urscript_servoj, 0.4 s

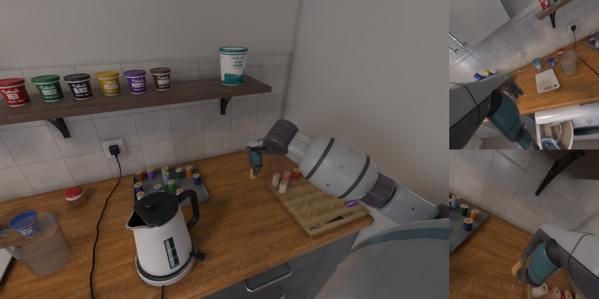R joints 2 62 15 117 36 -76 46, 571 -582 128, 10 -4 -99, 87 -47 11, 12, tips 22 34 153, 23 78 155, 9 55 80. L joints 9 66 35 134 72 -98 29, 447 455 326, 0 0 -100, -100 0 0, 119, tips 21 14 152, 30 -130 154, 6 -130 154. Torso joints 552. Base. Head -39 32. Camera 119 -57 631, 66 -54 -52, -64 -77 0
servoj([0.0410, 1.0831, 0.2580, 2.0483, 0.6368, -1.3203, 0.8040]) # right
rq_move(230) # right
set_thumb([0.022, 0.034, 0.153]) # right
set_index([0.023, 0.078, 0.155]) # right
set_middle([0.009, 0.055, 0.080]) # right
servoj([0.1578, 1.1504, 0.6042, 2.3463, 1.2602, -1.7139, 0.5009]) # left
rq_move(0) # left
set_thumb([0.021, 0.014, 0.152]) # left
set_index([0.030, -0.130, 0.154]) # left
set_middle([0.006, -0.130, 0.154]) # left
set_torso([0.552])
set_base([0.000, 0.000, 0.0000])
set_head([-0.6887, 0.5508])

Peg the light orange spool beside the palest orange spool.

servoj([-0.1629, 0.9973, 0.5409, 2.0703, 0.5623, -1.4309, 0.8415]) # right
rq_move(255) # right
set_thumb([0.022, 0.044, 0.151]) # right
set_index([0.025, 0.068, 0.152]) # right
set_middle([0.009, 0.055, 0.079]) # right
servoj([0.1582, 1.1538, 0.6022, 2.3467, 1.2597, -1.7147, 0.5022]) # left
set_base([0.000, 0.000, 0.0002])
